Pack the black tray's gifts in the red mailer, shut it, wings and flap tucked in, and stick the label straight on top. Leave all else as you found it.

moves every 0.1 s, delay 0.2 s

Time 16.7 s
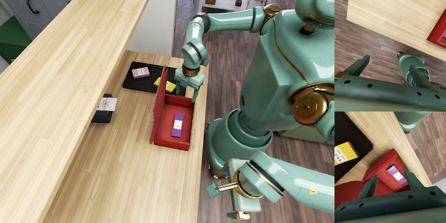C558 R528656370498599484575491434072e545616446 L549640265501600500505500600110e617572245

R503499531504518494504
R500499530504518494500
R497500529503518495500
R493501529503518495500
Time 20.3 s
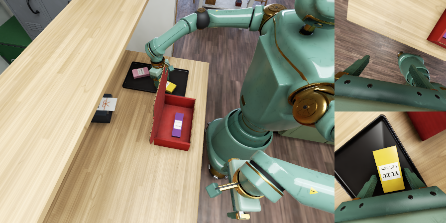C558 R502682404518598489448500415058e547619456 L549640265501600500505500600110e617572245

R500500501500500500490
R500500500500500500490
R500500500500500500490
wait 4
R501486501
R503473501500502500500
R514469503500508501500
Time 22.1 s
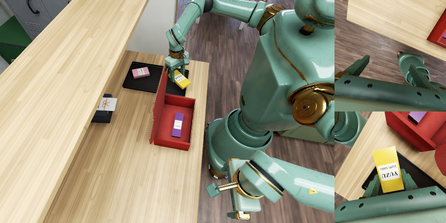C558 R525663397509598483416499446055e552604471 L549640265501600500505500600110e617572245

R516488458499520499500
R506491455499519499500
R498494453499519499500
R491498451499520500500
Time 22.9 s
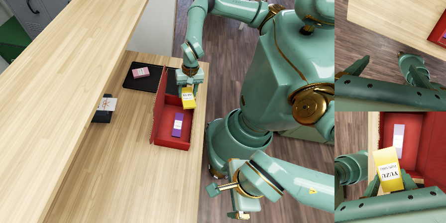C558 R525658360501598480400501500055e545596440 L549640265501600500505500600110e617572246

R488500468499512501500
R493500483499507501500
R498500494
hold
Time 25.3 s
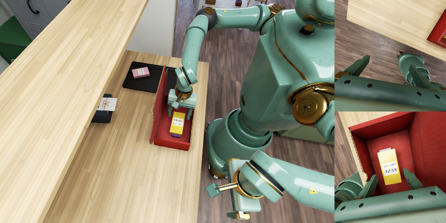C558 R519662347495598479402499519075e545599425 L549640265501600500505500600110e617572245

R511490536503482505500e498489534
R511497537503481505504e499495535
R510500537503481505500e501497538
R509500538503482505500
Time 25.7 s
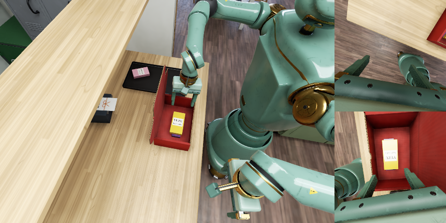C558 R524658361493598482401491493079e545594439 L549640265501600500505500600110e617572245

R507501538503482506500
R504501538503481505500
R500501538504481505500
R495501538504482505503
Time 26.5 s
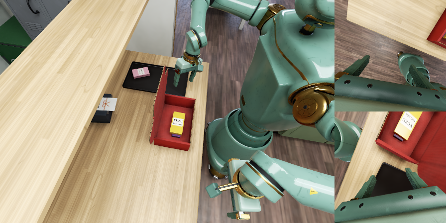C558 R524659391486598485419480445082e551597469 L549640265501600500505500600110e617572245

R474503532505483506500
R473504529505483506500
R471505524505483506500
R469506519505482506500
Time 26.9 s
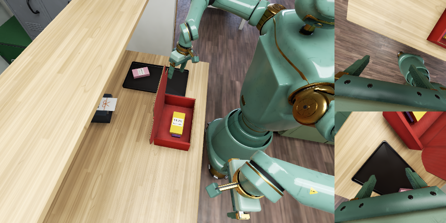C558 R514660405481597488437479425082e555601477 L549640265501600500505500600110e617572245

R468507514505482506500
R467507511505483506500
R466508508506483506500
R466507506506482506500
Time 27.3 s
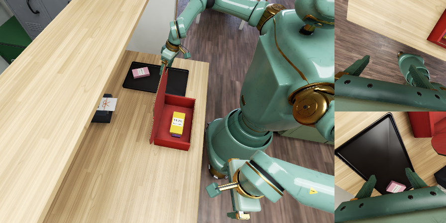C558 R501663413477597489460481410082e555607477 L549640265501600500505500600110e617572245

R468507506505482506500
R469507507505482506500
R471506508505483507500
R473506508506482507500
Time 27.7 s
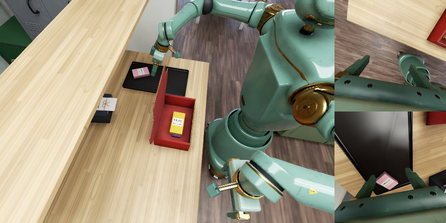C558 R487666416473596491486486402082e553611473 L549640265501600500505500600110e617572245

R475505509506482506500
R478505510505483506500
R479504510505484506500
R482504509505485505500
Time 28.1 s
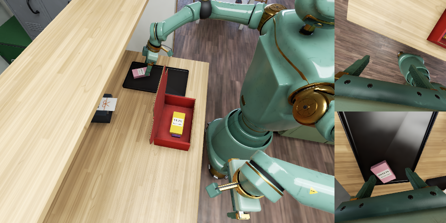C558 R476669421467594491516496401082e552615470 L549640265501600500505500600110e617572245

R489501505503491503500
hold
hold
hold
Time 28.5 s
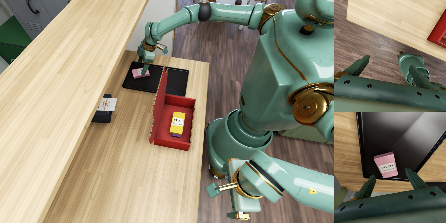C558 R472670423465593491527500404082e551616468 L549640265501600500505500600110e617572245

R495511501500499500500
R491523503500498500500
R492527503500498500500
R496521502
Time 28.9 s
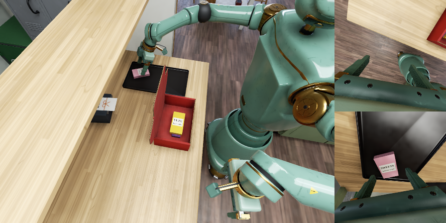C558 R469676424465593490528500404082e551619466 L549640265501600500505500600110e617572245

R499512500
hold
hold
R501499500500500501460
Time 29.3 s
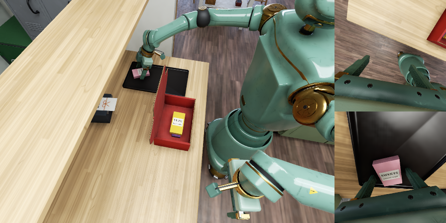C558 R469681424465593490529500404082e551622464 L549640265501600500505500600110e617572245

R501499500500500500460
R501499501500500500460
R500499500500500500490
R500499500500500500490
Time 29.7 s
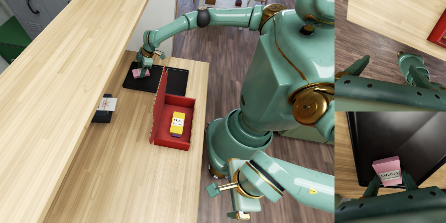C558 R469680424465593490529500404055e551622465 L549640265501600500505500600110e617572245

R500499500500500500490
hold
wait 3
R501487500e500490504
R504474499500499500500
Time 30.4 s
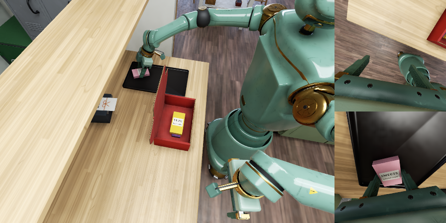C558 R469680424465593490529500404055e551622465 L549640265501600500505500600110e617572245

R516469497500495499500
R530472492500490499500
R542478489500487498500
R550485486500484497500
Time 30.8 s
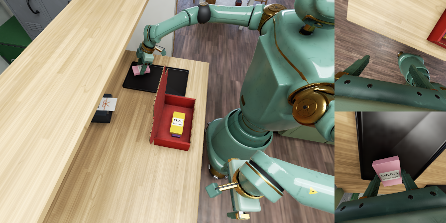C558 R473671423466593488533501406055e553616471 L549640265501600500505500600110e617572245

R553489483500483498500
R553489481500482498500
R551489478500482498500e507494512
R550490474499482499500e505493508
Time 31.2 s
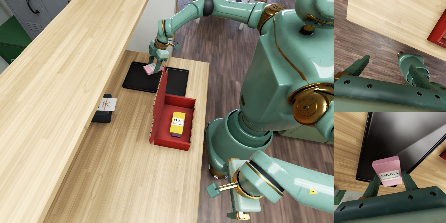C558 R495664415471594481556500417055e558614481 L549640265501600500505500600110e617572245

R548491470499482500500
R546491467499481501500
R542491463498481501500
R537492458498482501500
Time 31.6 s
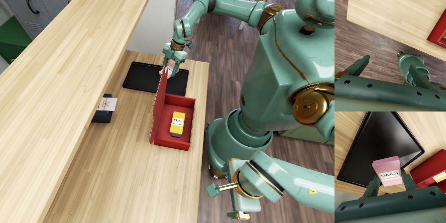C558 R515660403476593473576500435055e559612482 L549640265501600500505500600110e617572245

R527494452499483501500
R518495448499485500500
R506497446499487500500
R497498446500489500500
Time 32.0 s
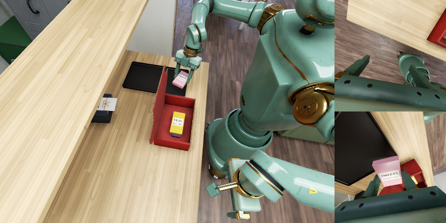C558 R526658383483593467589501455055e552612471 L549640265501600500505500600110e617572245

R493499445500491500500
R491499446500491500500
R490500447499491501500
R490500449499492501500
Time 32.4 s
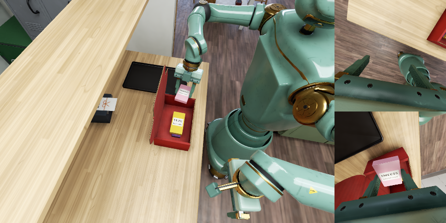C558 R523658360489593466595500469055e545613449 L549640265501600500505500600110e617572245

R492499459499494500500
R495499470500495500500
R497499485
R499499495
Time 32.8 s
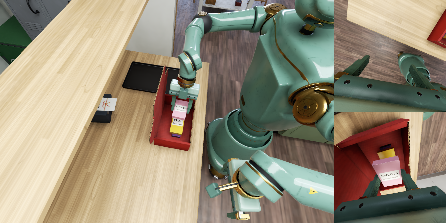C558 R519658344493593465598499478055e545614431 L549640265501600500505500600110e617572245

R499499500
hold
R500501500
R500510501
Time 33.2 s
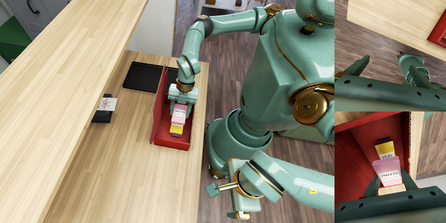C558 R518658342493593465598500479055e545614429 L549640265501600500505500600110e617572245

R501521501500499500500
R501529501499498500500
R501529501e502516502
R500524501
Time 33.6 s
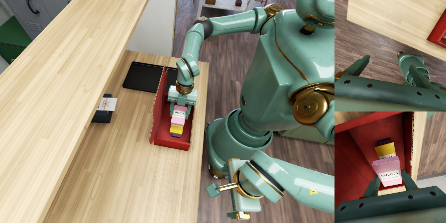C558 R518665342493593464598500481055e545619430 L549640265501600500505500600110e617572245

R500517500500500501517
R501509500
hold
hold
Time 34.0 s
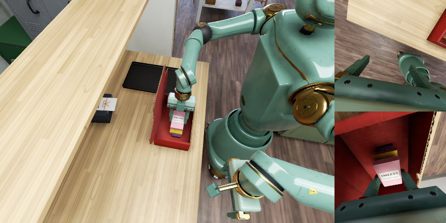C558 R518673342493593464598500481071e546623430 L549640265501600500505500600110e617572245

hold
hold
R500485500
R500471501
R501462503500502499500
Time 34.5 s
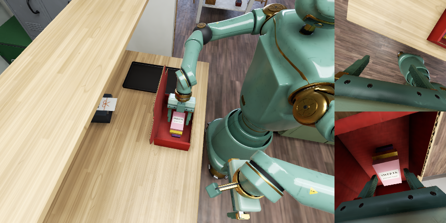C558 R518672342493593464598500481072e546622430 L549640265501600500505500600110e617572245

R502462506500506498494
R503471510500512497500
R505484515499516495496
R506492517499518495500
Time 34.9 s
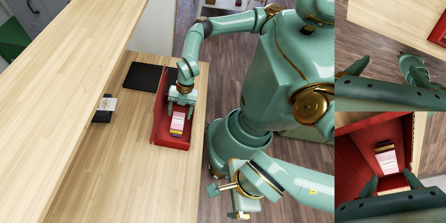C558 R519658343492593464597499475066e544613433 L549640265501600500505500600110e617572245

R505494517499518495496
R505495516499518495500
R506496517499518495496
R506495517499517495500
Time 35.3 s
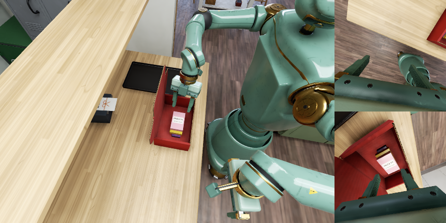C558 R521654350489593465587492451057e544609440 L549640265501600500505500600110e617572245

R505495517499517494497e501487516
R504496517499518494500
R504496517500518495497
R504496517500518494500
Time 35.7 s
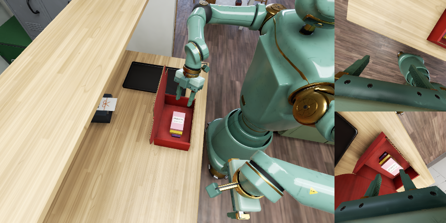C558 R524653357487593466570484431050e545605448 L549640265501600500505500600110e617572245

R502497518499518494500
R501498518499517494500
R500498518499517494497
R500498518500517493500
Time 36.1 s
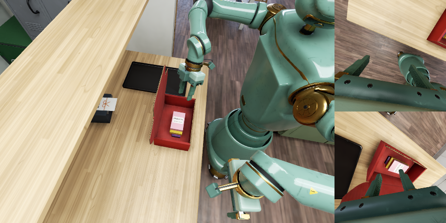C558 R525651365486594468545478414047e546601454 L549640265501600500505500600110e617572245

R499498519500517493500
R498499519499517493500
R497500518499518492500
R496500517499517492500
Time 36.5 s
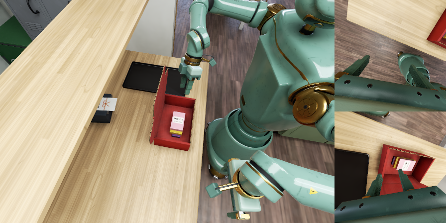C558 R525651372487595470523474406044e548599460 L549640265501600500505500600110e617572245

R496500517500517493500
R496501517500517493500
R496501516499517493500
R496501514499517493500
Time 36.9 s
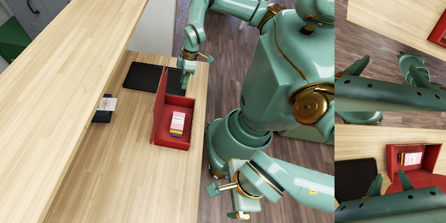C558 R523651379490595472496471404044e550597465 L549640265501600500505500600110e617572245

R497501513499518493500
R497502513499518494500
R497502513499517494500
R497502512499517494500e504493507
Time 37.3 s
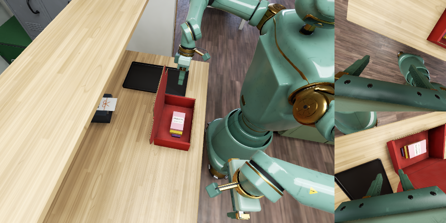C558 R522652385492596472468471410044e552596469 L549640265501600500505500600110e617572245

R496502511500518494500e504492507
R497502511500518494500
R496502511499518494500
R496502511499518494500
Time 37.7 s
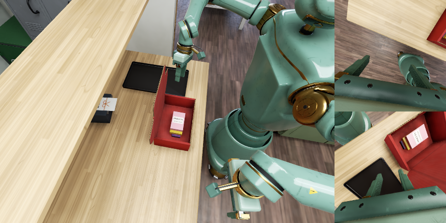C558 R520653391493596473441474423044e553594472 L549640265501600500505500600110e617572245

R496503510500517494500
R495503510500517494500
R494504510500518495500
R493504511500518495500
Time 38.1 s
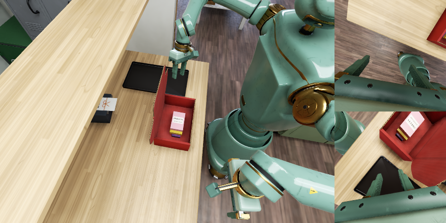C558 R519654395495596473422479442044e555594474 L549640265501600500505500600110e617572245

R492504510500518495500
R491505510500518494500
R490505510500518494500
R489506510500518494500
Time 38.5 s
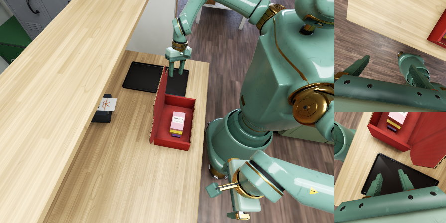C558 R515656400495596474408486465044e555593475 L549640265501600500505500600110e617572245

R489507511500518495500
R489507510501517495500
R488506510501517495500e499497497
R488506509501517495500e499498497
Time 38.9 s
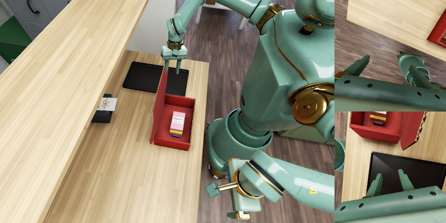C558 R511659404496597475401494490044e555594475 L549640265501600500505500600110e617572245

R490505509500515495500e499500498
R494503506500509497500
hold
hold
